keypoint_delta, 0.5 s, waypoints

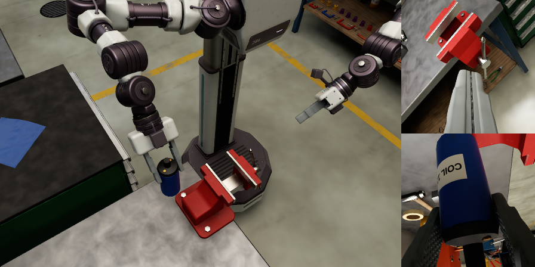R -73 713 412, 33 79 -51, 84 0 54, 53. L 284 726 598, -75 58 -32, 22 67 70, 0. Camera 950, 1 79 61, 100 -1 0

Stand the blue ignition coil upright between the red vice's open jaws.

R648501541573499529519498557 L483665501467385447488382451
